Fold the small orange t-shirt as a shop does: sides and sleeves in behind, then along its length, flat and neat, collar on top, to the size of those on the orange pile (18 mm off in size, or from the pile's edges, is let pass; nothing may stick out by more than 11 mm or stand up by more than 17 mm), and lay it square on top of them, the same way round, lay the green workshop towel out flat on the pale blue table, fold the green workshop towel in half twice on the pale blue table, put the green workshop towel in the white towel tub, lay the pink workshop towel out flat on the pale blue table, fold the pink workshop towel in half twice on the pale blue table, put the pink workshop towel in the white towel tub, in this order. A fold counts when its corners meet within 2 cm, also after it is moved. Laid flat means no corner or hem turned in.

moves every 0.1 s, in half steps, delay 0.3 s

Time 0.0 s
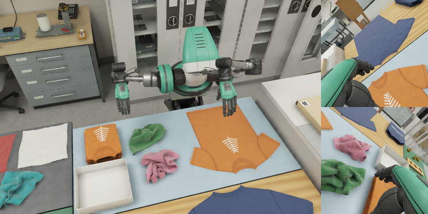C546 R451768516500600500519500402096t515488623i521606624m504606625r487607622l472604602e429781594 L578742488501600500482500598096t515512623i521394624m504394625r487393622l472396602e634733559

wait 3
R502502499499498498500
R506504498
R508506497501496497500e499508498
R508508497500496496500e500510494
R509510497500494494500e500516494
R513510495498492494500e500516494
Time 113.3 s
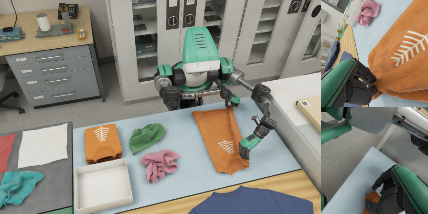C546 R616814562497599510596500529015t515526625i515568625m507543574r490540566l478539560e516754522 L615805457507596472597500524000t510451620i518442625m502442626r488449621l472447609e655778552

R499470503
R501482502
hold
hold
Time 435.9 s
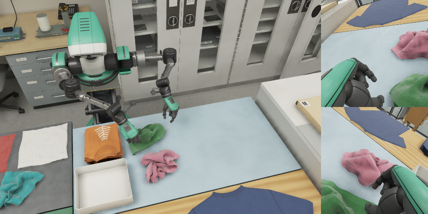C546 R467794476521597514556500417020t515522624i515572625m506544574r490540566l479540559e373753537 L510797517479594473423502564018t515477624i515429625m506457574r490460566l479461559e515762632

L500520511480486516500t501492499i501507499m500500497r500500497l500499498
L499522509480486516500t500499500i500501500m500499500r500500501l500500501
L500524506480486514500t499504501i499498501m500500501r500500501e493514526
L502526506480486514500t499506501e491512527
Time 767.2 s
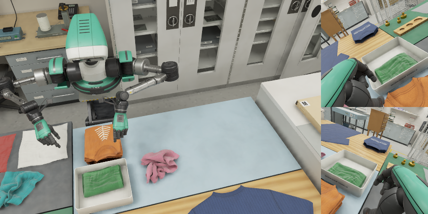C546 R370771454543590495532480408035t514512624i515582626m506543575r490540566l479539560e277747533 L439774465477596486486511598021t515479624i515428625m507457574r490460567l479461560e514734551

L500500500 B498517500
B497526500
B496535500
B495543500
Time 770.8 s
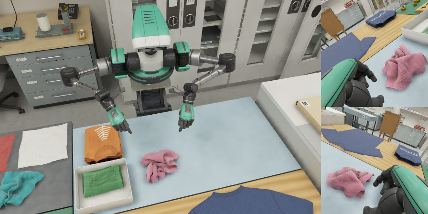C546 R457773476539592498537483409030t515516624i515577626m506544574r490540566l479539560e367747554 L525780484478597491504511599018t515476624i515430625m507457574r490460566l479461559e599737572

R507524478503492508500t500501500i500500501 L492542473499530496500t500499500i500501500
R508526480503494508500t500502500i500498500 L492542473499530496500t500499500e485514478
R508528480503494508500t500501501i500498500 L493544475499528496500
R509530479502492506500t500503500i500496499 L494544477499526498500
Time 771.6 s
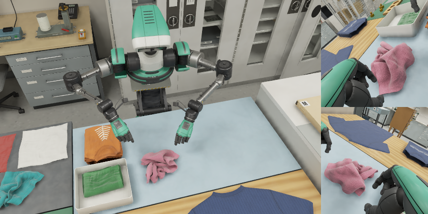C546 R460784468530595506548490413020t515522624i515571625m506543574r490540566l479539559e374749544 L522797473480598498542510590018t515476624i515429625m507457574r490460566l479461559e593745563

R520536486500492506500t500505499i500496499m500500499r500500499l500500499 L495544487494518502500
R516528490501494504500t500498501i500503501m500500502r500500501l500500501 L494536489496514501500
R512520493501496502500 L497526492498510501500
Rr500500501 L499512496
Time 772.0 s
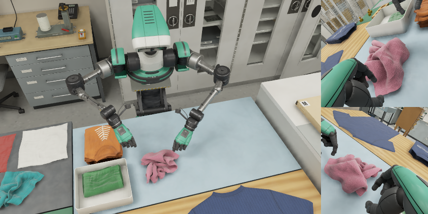C546 R464792465525596509553494415015t515526624i515568625m506543573r490541565l479539559e378751539 L521807469480598498555513583018t515476624i515430625m507457574r490460566l479461559e591753559

hold
hold
hold
R500500500
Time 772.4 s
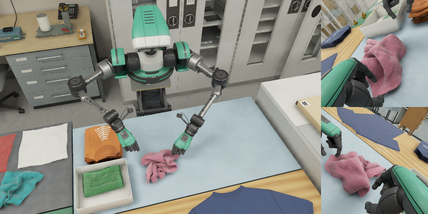C546 R466795463524597510555495417017t515524625i515570626m506543575r490541566l479539560e380752538 L520812468479598498560515579018t515476624i515430625m507457574r490460566l479461559e589756558

Re500492500 L500500500
L500502500
L500506500t500498500i500502500
L501510502t500493499i501507499m500500498r500500499l500500499
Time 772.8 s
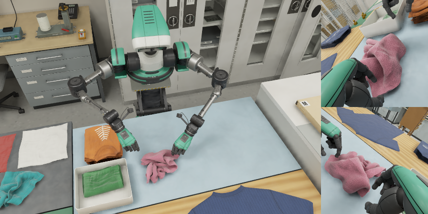C546 R466796463524597510555495417017t515524625i515570626m506543575r490540566l479539560e380751538 L520812468479598498560515579018t515476624i515430625m507457574r490460566l479461559e589756558

L500512500t500498500i500503500m499500500r500500501l500500501
L500514500497500499500t500502500i500498500r500500501l500500501e499498498
L500514500t499503501i499497501
L500512500t500502500
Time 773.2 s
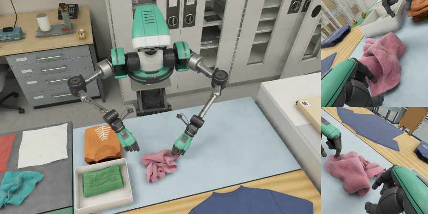C546 R466795463524597510555495417017t515524625i515570626m506543575r490540566l479539560e380751538 L520814468479598498560515579011t515472624i516435625m506457573r490460565l479461559e589756558

L500510500
L498508501
L500504500
Li500500499
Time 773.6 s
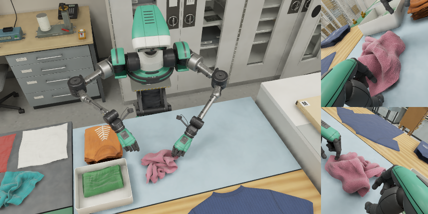C546 R466795463524597510555495417017t515524625i515570626m506543575r490540566l479539560e380751538 L520816468479598497560515579016t515475624i515431626m506457574r490460566l479461560e589757558

hold
Lt500500501
hold
L500504500502500499500t500498500i500501500
L500506500506500498500t500496499i500503500r500500499l500500499
L497506499509500495500t501491498i501508499m500500497r500500497l500500497
L497506497509502495500t501487497i502512497l501500497
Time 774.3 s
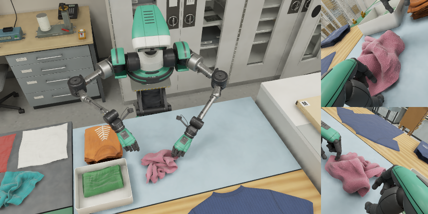C546 R466795463524597510555495417017t515524625i515570626m506543575r490540566l479539560e380751538 L520816468480598497560515579016t515475625i515432625m506457574r490460566l479461560e589757558

L496504495t501491498i501509498m501500497r500500497l501499497
L499502496t500492498i500508498m501500497r500500497l501499497
L497500499i500505499m500500497r500500497
L497500499499498503500t500494499i501505499m500500497r500500497l500500498
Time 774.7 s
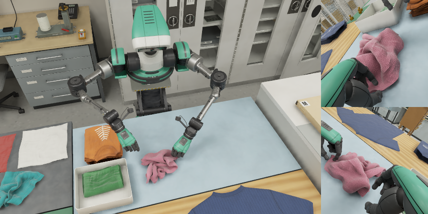C546 R466795463524597510555495417017t515524625i515570626m506543575r490540566l479539560e380751538 L520817467483598502561509579000t516463622i517442623m506457571r490460563l479461557e586756556

L497500499497498503500t500494499i501505499m500500497r500500497l500500498
L499500498495500504500t500494498i501506498m500500497l500500498
L499500498495500504500t500493498i501507498m500500497r500499498l500499498
L499500498493500505500t500492498i501508498m500499498
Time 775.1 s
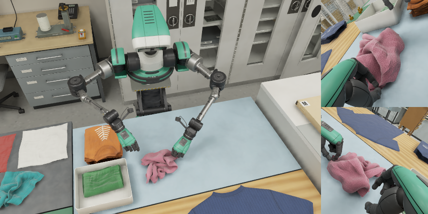C546 R466795463524597510555495417017t515524625i515570626m506543575r490540566l479539560e380751538 L519817467481598501560510579000t516460622i517445623m507457567r490460559l479460554e586757556

L499500498491500505500i501508497m500499498r499499499l500499499
L500500500491500505500t500490497i501509497r499499499
L500500500492500507500m500499499l500499499
L500500500490500508500i502510497r500499499
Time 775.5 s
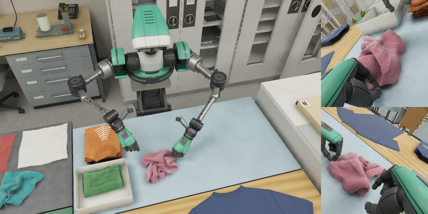C546 R466795463524597510555495417017t515524625i515570626m506543575r490540566l479539560e380751538 L519817466478598497560516579000t516460623i517446624m507456564r490459557l479459552e587758557

L501500502490500508500t501490496i502510496r500499499
L501500502488500509500t501489496r500498499
L501502502490500508500t500489496i501510496
L501502502493500505500
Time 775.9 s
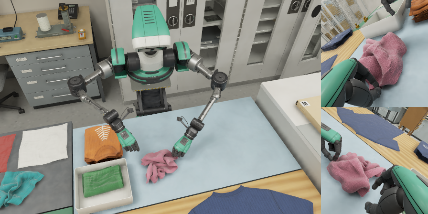C546 R466795463524597510555495417017t515524625i515570626m506543575r490540566l479539560e380751538 L519817466474596490559524577000t516459623i517447624m507455563r490458556l478458551e589760559

hold
hold
hold
hold
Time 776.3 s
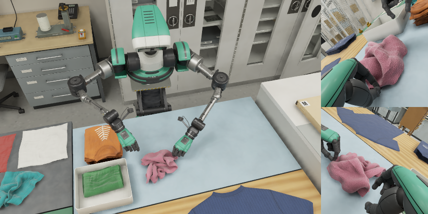C546 R466795463524597510555495417017t515524625i515570626m506543575r490540566l479539560e380751538 L519817466470594486558530576000t515458622i517448624m507455563r490457556l478458551e591762561

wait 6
L500496500
L501490502
L503480501
L503474503502498499500
L506470504
L508472505503498497500i502510496e508474504
L510474505503496497500t500504502i499496502m499501512r500503510l501503509
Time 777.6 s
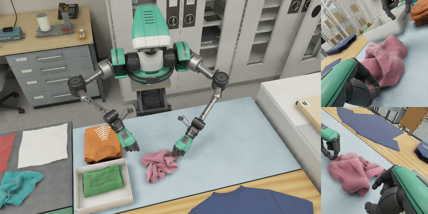C546 R466795463524597510555495417017t515524625i515570626m506543575r490540566l479539560e380751538 L519815466470594486558530576000t515457622i517448624m507455563r490457556l478458551e591761562

L506482504t500502502i500499502
Lt500500502i500501501r500502508
Lt500498501i500504500m500500502
Lt500499500
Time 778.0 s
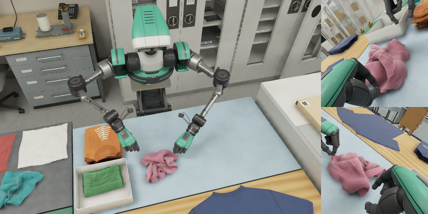C546 R466795463524597510555495417017t515524625i515570626m506543575r490540566l479539560e380751538 L521810467472595487556527578000t515459623i516446625m506457570r490459561l479460556e593756562

L500500500500502500500t500500499i500502499
L499500498502506499500i500501499
L496500495504512499500t500503500i499496500
L495498493506518498500t501501500i500498500
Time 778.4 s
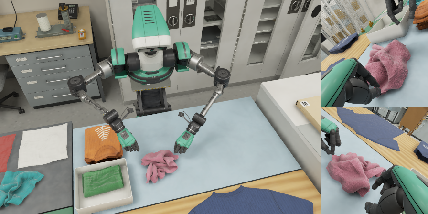C546 R466795463524597510555495417017t515524625i515570626m506543575r490540566l479539560e380751538 L521809468472595487556527578000t515460625i516447626m506456574r490460566l479461560e593757562

L493500494508522497500t500505500i499494500
L495498491508526497500t500501500i500499500
L493500492508526497500t500506500i499494500
L494498489508526497500t500501500i500498500
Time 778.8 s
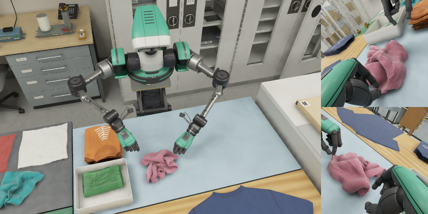C546 R466795463524597510555495417017t515524625i515570626m506543575r490540566l479539560e380751538 L520809467472596492564524573000t515462624i516445625m506456574r490460566l479461560e590759559

L493500492508526497500t500506500i499493500
L493498492508528497500t500501500i500498500
L493500492507526495500t500506500i499494500
L495498491505522496500t500501500i499499500
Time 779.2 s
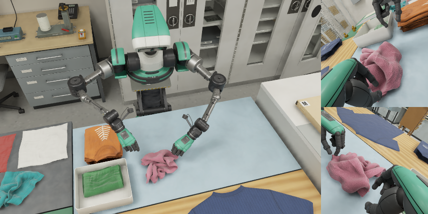C546 R466795463524597510555495417017t515524625i515570626m506543575r490540566l479539560e380751538 L519809465474596503576519562002t515466624i516441625m506456574r490460566l479461560e582762553

L495498493506518498500t500505500i499495500
L496498495504514499500i500496500
L497500499502508499500
L500500500
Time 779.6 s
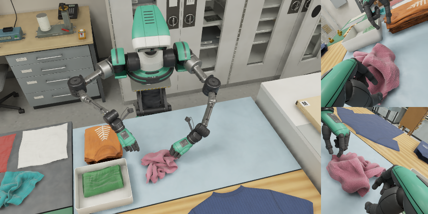C546 R466795463524597510555495417017t515524625i515570626m506543575r490540566l479539560e380751538 L518810464477597511586515549009t515470624i515437625m506456574r490460566l479461560e573762547

hold
hold
L500502500501500497500
L500506500
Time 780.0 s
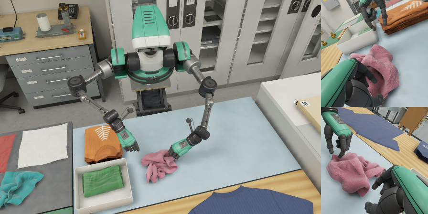C546 R466795463524597510555495417017t515524625i515570626m506543575r490540566l479539560e380751538 L518810464478597514589514544014t515474624i515433625m506456574r490460566l479461560e570761546

L498510501501500497500
L501512502501500497500
L500514500501500497500
L500516500500500496500
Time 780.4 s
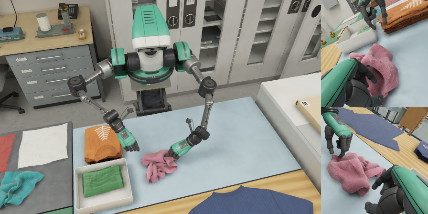C546 R466795463524597510555495417017t515524625i515570626m506543575r490540566l479539560e380751538 L518811464479597514589512544014t515474624i515433625m506456574r490460566l479461560e569762546

L498518501502500495500
L498514501
L500510500501500497500
L500508500
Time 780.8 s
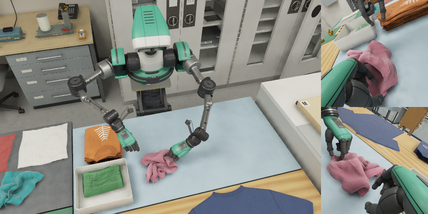C546 R466795463524597510555495417017t515524625i515570626m506543575r490540566l479539560e380751538 L518814464482597515589510544014t515474624i515433625m506456574r490460566l479461560e568762545

hold
hold
hold
L500500500503500497500
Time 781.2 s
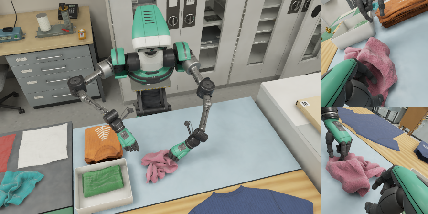C546 R466795463524597510555495417017t515524625i515570626m506543575r490540566l479539560e380751538 L518816464483597516589508544014t515474624i515433625m506456574r490460566l479461560e567763545

L500502500504500494500
L498502501504502492500i499499500
L498502501504502492500
L500500500502500495500
hold
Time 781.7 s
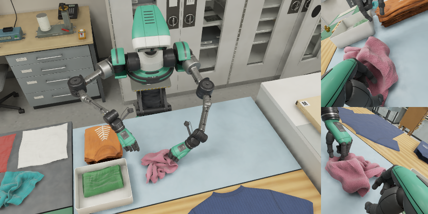C546 R466795463524597510555495417017t515524625i515570626m506543575r490540566l479539560e380751538 L518816464485597518589505545014t515474624i515433625m506456574r490460566l479461560e565762544

hold
hold
L498502501
L498504501
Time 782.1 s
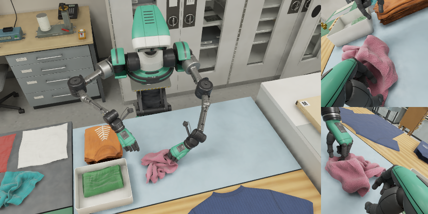C546 R466795463524597510555495417017t515524625i515570626m506543575r490540566l479539560e380751538 L518816464488598519590502544014t515474624i515433625m506456574r490460566l479461560e564762543

hold
L501504502
L499506503
Lt501500500
hold
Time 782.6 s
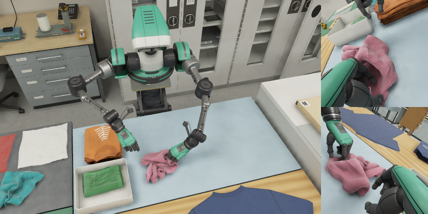C546 R466795463524597510555495417017t515524625i515570626m506543575r490540566l479539560e380751538 L518816464488598519590502544014t515474624i515433625m506456574r490460566l479461560e564762543

Lt500498500i500501500
Lt501495499i501504499r500500499
L500506500t501489498i502510498m500500497r500500497l500500498
Lt501485496i502514496
Li501512497m500500497r500500497l501500497
L499504503t500494498i501506498m500500497r500500497
